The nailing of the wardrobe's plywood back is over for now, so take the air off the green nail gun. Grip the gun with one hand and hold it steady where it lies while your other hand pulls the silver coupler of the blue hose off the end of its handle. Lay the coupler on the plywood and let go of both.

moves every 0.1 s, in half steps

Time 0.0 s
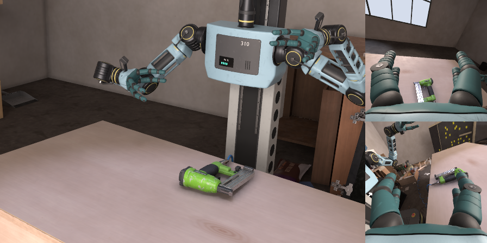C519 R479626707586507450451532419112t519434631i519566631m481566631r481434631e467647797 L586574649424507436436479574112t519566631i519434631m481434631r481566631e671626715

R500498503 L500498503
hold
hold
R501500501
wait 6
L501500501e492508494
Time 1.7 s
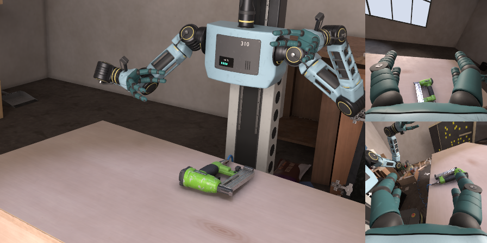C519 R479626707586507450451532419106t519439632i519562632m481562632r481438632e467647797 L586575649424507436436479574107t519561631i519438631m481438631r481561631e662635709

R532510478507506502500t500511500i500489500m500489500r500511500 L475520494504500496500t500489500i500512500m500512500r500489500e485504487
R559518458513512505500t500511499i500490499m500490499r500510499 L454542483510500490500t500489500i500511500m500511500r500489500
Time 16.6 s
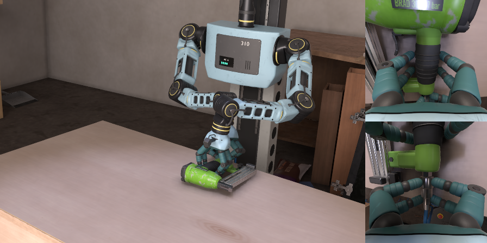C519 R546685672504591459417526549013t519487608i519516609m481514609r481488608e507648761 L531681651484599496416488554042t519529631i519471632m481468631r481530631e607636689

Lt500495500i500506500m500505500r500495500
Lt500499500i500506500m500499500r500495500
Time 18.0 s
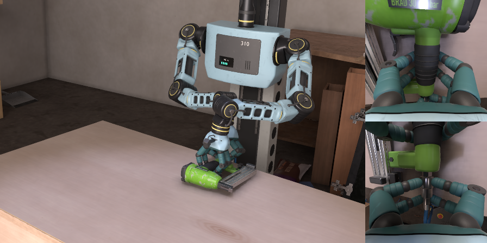C519 R546685672504591459417526549013t519487608i519516609m481514609r481488608e507648761 L531682651484599496416489554029t519523630i519478631m481477630r481522630e607636689

R493494487501498499500 L496492487500498500500
R488492476501496499500 L491490473501496501500
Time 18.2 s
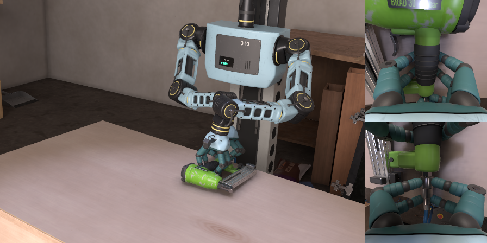C519 R546684672504591459417526549013t519487608i519516609m481514609r481488608e507647760 L531682651484599496416489554029t519523630i519478631m481477630r481522630e606636689

R484492468503494497500 L490490466503494500500
R485492473 L490490469
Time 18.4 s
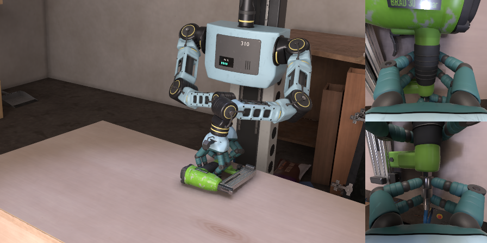C519 R545684669505592460416525548013t519487608i519516609m481514609r481488608e508645758 L530682648484599497416488552029t519523630i519478631m481477630r481522630e604634689

R489494480 L492490480
L496490490
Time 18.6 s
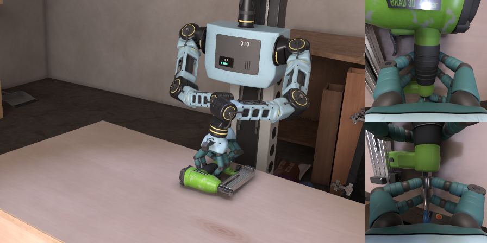C519 R543684667506592461415525547013t519487608i519516609m481514609r481488608e508644757 L529682645484599498415488551029t519523630i519478631m481477630r481522630e601633689

R497496497
hold
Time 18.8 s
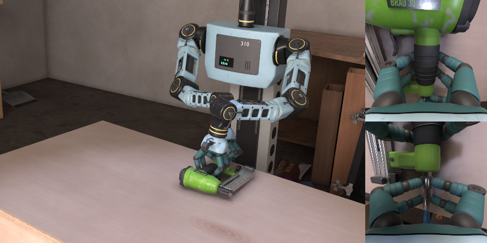C519 R543684665506592461415525547013t519487608i519516609m481514609r481488608e508643756 L529681644484599498415488551029t519523630i519478631m481477630r481522630e601633689

R499498501
L500494503499500499500
hold
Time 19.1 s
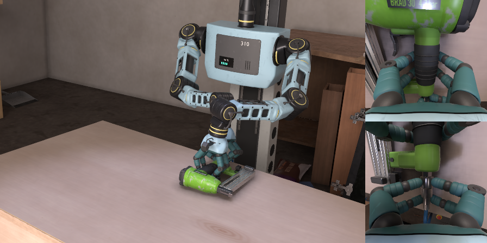C519 R543684665506592461415525547013t519487608i519516609m481514609r481488608e508643756 L529681644484599497415488551029t519523630i519478631m481477630r481522630e601633689

hold
hold
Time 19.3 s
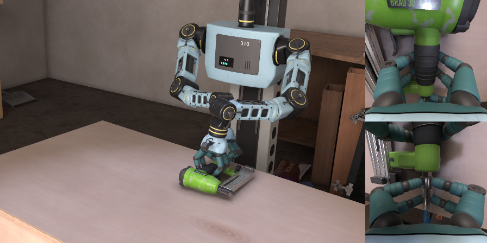C519 R543684665506592461415525547013t519487608i519516609m481514609r481488608e508643756 L529681644485599497415488551029t519523630i519478631m481477630r481522630e601633689

R503498509 L499492501
R505498514
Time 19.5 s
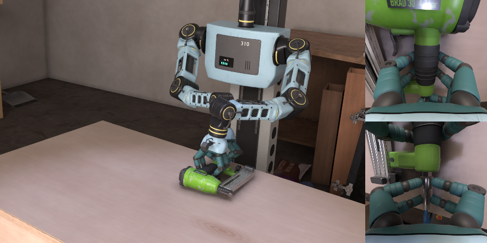C519 R543684666506592461415526547013t519487608i519516609m481514609r481488608e508643756 L529681644485599498415488551029t519523630i519478631m481477630r481522630e600633689

R511498520 L499492499
R515498527 L499492496
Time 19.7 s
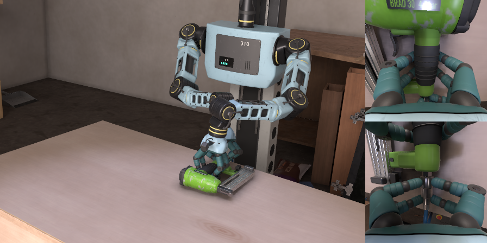C519 R543684666506592461416526547013t519487608i519516609m481514609r481488608e508644757 L529682645485599498415488551029t519523630i519478631m481477630r481522630e601633689

R519498532
R524498537
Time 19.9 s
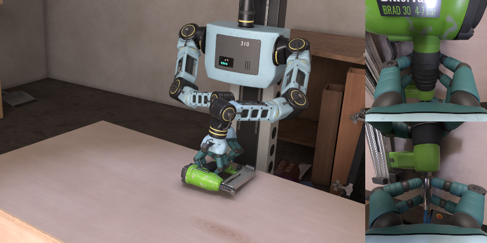C519 R545683668506591460415526547013t518486608i519515609m481513609r481488609e508645758 L529682644486599498414489550003t519510625i519491627m481488627r481511627e601633689

R522502537 Lt500472485i500543467r500458470
R519512534 Lt500483491i500533474m500532478r500468477
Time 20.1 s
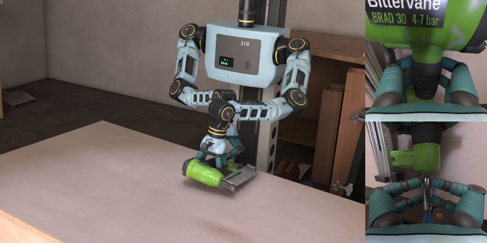C519 R545682669506591459415526547013t518486608i519515608m481513609r481488609e508646759 L529683645486599496414490551000t519509624i519493626m481490625r481508625e601633689

hold
R512514524 Li500531476m500530480
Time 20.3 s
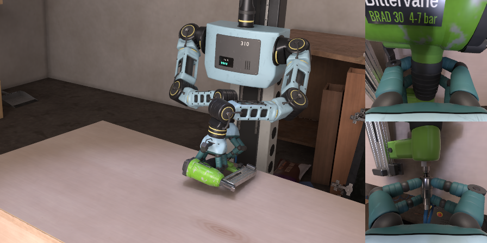C519 R547683672506592461415526547012t518487607i519515608m481513609r481488609e508647760 L528682644486599495414490550000t519506623i519497624m481494624r481504624e601633689

L497484497
Lt500481490i500532475m500529479r500470478
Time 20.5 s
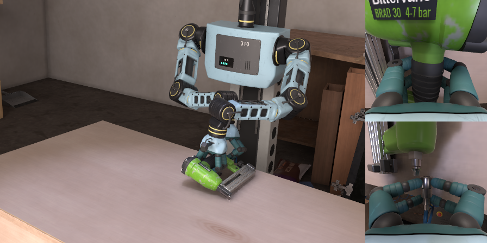C519 R547684672506592461416526547012t518487607i519515609m481513609r481488609e508648761 L528682644485599497414489551000t519507624i519497625m481494624r481504624e600632689

R501496504 L500492503501500501500
Lt500480490i500532474m500530478r500470477
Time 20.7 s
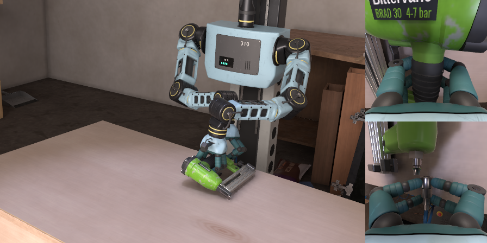C519 R547684673506592461416526547012t518487607i519515609m481513609r481488609e508648761 L528682644485599497414488551000t519506625i519497626m481494625r481503625e600632689

Lt500479488i500534471m500531476r500469475
Lt500478487i500534470m500532475r500468474
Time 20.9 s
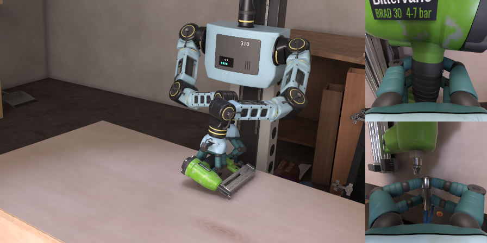C519 R547684673506592461416526547012t518487607i519515609m481513609r481488609e508648761 L528681644485599498414488550000t519506625i519496626m481494625r481503625e600632689

Li500535469r500468473
hold
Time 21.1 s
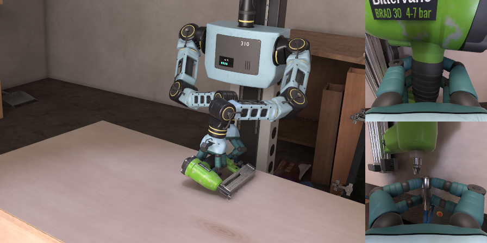C519 R547684673506592461416526547012t518487607i519515609m481513609r481488609e508648761 L528682644485599498414488550000t519506625i519496627m481494626r481503626e600632689

Lm500533474
Lt500478486i500536468
hold
Lr500467472
L500498503
hold
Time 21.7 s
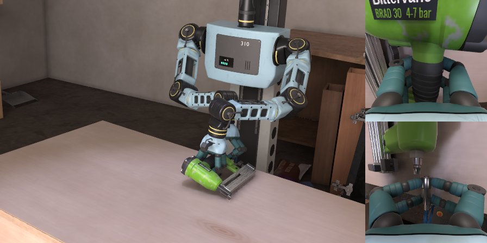C519 R547684673506592461416526547012t518487607i519515609m481513609r481488609e508648761 L528682644485599497414488550000t519506625i519496627m481494626r481503626e600632689

Lm500533473
Rt500515488i500477477
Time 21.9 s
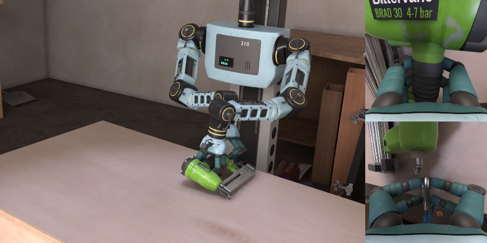C519 R547684673506592461416526547012t518487608i519515609m481513609r481488609e508648761 L528682644485599497414488551000t519506626i519497627m481494626r481503626e599632689

L501492501500500500500
R497496503t500514489i500478478m500479479r500520480 Lt500482490i500529477m500527481r500473480
R490494510501500501500t500513491i500480482m500481483r500518483 L501490501t500494497i500510494m500509495r500491495
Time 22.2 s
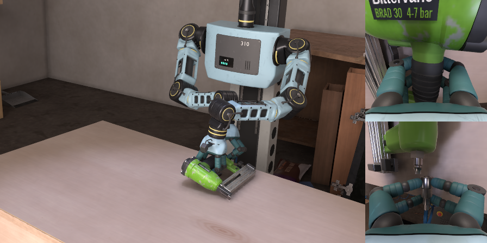C519 R547684673506592461416526547012t518487608i519515609m481513609r481488609e508648761 L528682644485599498414488550000t519506626i519496627m481494626r481503626e599632689

R481490518503502503500t500511492i500481484m500483485r500516485 L500488503499500501500t500502500i500498500m500498500r500502500
R465488527505504506500t500511493i500483485m500484486r500515486 Lt500505500i500495500m500495500r500505500
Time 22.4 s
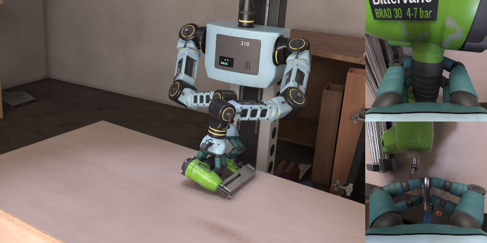C519 R546684673506592461416525547013t518487608i519515609m481513609r481488609e507648761 L528682644485599498414488551000t519507626i519495627m481493626r481504626e599632689

R451486533508506509500t500510493i500484486m500485487r500514487 Lt500506500i500494500m500494500r500506500
R440488532508506512500t500509494i500484487m500485488r500514488 L503492503t500514503i500484502m500486503r500516503
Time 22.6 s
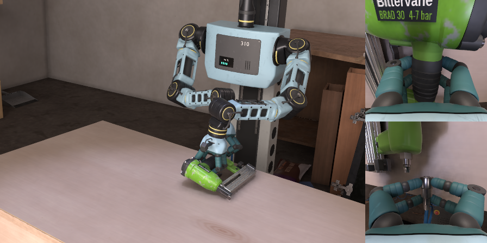C519 R542682676503593463416522549013t518487608i519515609m481514609r481488609e505649762 L528681644485599498415488551008t519513627i519489628m481488627r481509627e600632689

R436492528508506512500i500485488r500513489 Lt500515504i500483502m500484504r500519504
R433500516508506512500t500509495m500486489 L503494503t499514503i500484501m500485503r500518503
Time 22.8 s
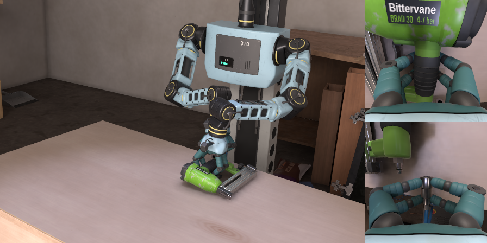C519 R537682679499594465416518551013t518487608i519515609m481514609r481487609e502649764 L528681644485599497415488551030t519524630i519478630m481478630r481521630e600632689

R433508508510508510500 Lt499509502i500490501m500490502r500513502
R443516498510506510500 Lt499502500i500501500m500499500r500502500
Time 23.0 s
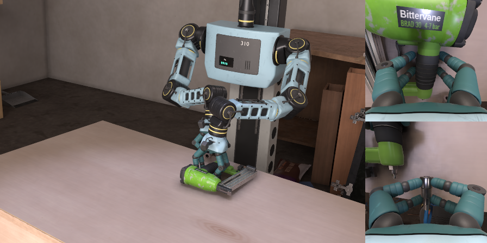C519 R531682679496594467417515553013t518487608i519515609m481514609r481487609e500649764 L528681644485599497415488551043t518531631i519472630m481471631r481530631e600632688

R456520495508506509500t500508495e486488491 Lt500489498i500515497m500516496r500483496
R472518491r500513490 Lt500480495i500526492m500529491r500470491
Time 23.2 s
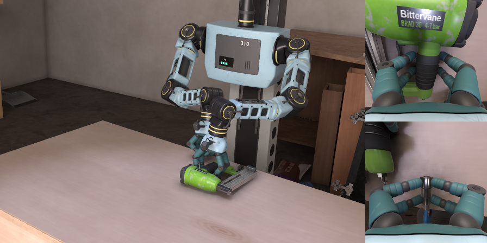C519 R527684679493595469417512554013t518487608i519515609m481514609r481487609e499648763 L528681644485599497415488551041t518531631i519473630m481471631r481530631e600632688

R485512492501502504500i500486489m500487490 L500500503t500479494i500527490m500529489r500469489
R494506497 Li500523491m500526490r500473490
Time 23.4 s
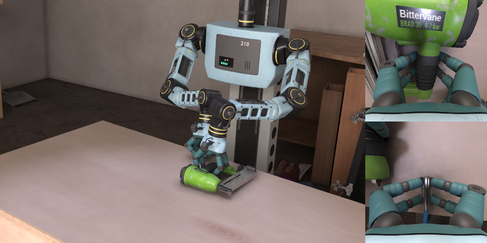C519 R525685678491595471417510556013t518487608i519515609m481514609r481487609e499648763 L528681644485599497415488551031t518527631i519479630m481477630r481523630e600632688

R497504500 Lt500484495i500521492m500524491r500476491
Lt501486496i500518494m500521493r500479493
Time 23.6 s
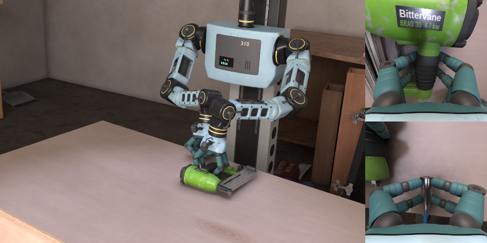C519 R525685678491595470417509555013t518487608i519515609m481514609r481487609e499648763 L528681644485599497415488551031t518526630i519479630m481476630r481523630e600632689

Lt501487497i500516495m500519494r500481494
Lt500488497i500515495m500518494r500482494
Lt500489497m500517495r500483495
R499498501500500500500 Li500514496m500516495r500484495
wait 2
R501498501
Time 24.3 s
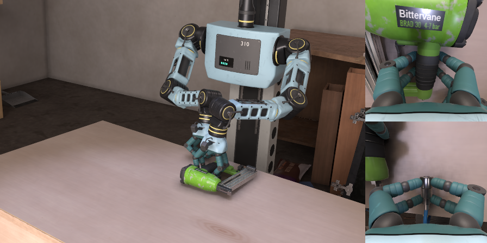C519 R525685678490595470417509555013t518487608i519515609m481514609r481487609e498648763 L528681644485599497415488551032t518527631i519478630m481476630r481524631e600632688

R501500501t500507496i500487490m500488491r500511491 Lt500490498i500513496m500515496r500485496
Rt500503498i500494496m500494496r500505496 Lt500496499i500506498m500507498r500493498
Rt500499500i500501500m500501500r500499500 Lt500501500i500499500m500499500r500501500
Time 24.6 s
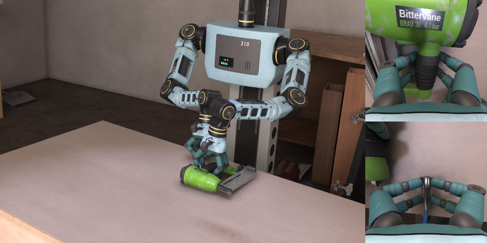C519 R525685678490595470417509555013t518487608i519515609m481514609r481487609e499648763 L528681644485599497415488551033t518527631i519478630m481476630r481524631e600632689

Rt500497500i500503500m500503500r500498500 Lt500502500i500497500m500497500r500503500
Rt500495500i500505500m500504499r500496499 Lt500504500i500496500m500496500r500504500
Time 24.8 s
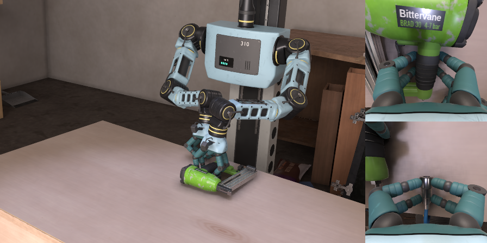C519 R525686678490595470417509555015t518485607i519516608m481516609r481485610e499648763 L528681644485599497415488551036t518529631i519477630m481474630r481526631e600632688

Rt500489502i500511502m500510500r500488500 Lt500505500i500491500m500494500r500507500
Lt500505500i500492500
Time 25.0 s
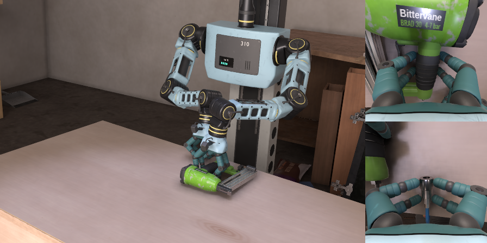C519 R525686678490595470417509555020t518482608i519519609m481518609r481483609e499648763 L528681644485599497415488551039t518530631i519475630m481473630r481527631e600632689

Ri500505501r500493501 Lt500501500i500494501
Rr500498500 Li500494501
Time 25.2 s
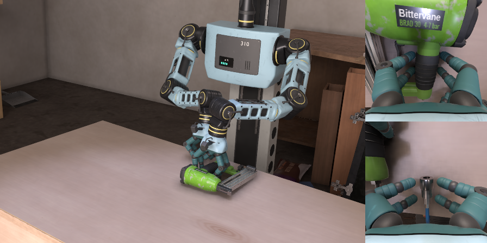C519 R525686678490595470417509555034t518475609i519525610m481525609r481475610e499648763 L528681644485599497415488551045t518533631i519472630m481469630r481532631e600632689

Rm500501500 Li500493501
Li500492501
R501492504 L503490500m500499500
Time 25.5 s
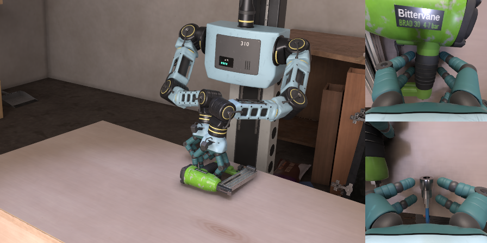C519 R525686678490595470417509555035t518475609i519525610m481525609r481475610e499648763 L528681644485599497415488551045t518533631i519471630m481469630r481532631e600632689

R501484507 L503478500i500491501
R500460517503500500500 L507452499
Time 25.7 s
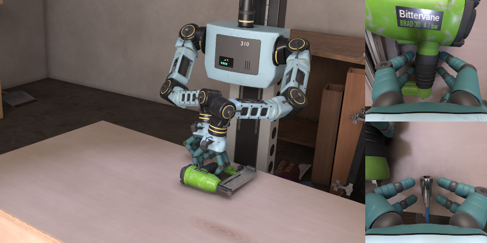C519 R525685678491595470417509555035t518475609i519525610m481525609r481475610e498648763 L528680644485599497415488551048t518532631i519468631m481468630r481532631e600632688

R499434525 L510424499i500494501m500499501
R495414535 L520406498
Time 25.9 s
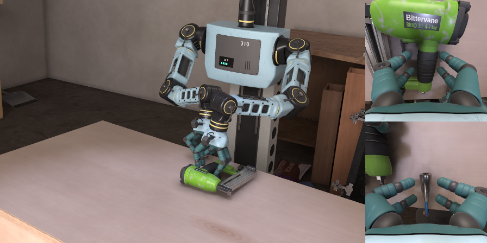C519 R525680680491595471417509555035t518475609i519525610m481525609r481475610e498647763 L529674643485599497414488550053t518532631i519464632m481468631r481532631e601631687

R489408541 L531402495i500502500
R486422538e477490499 L537418493i500504499
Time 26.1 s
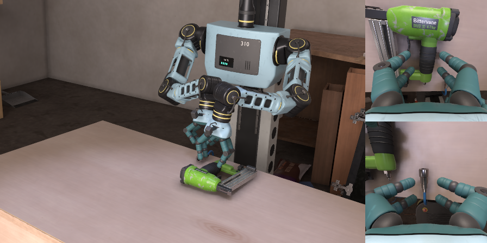C519 R524674682491595471417509555035t518475609i519525610m481525609r481475610e496647763 L531668643484599497414488550054t518532631i519462632m481467631r481532631e603628686

R488444531 L536444494i500505499
R491468520 L524468496
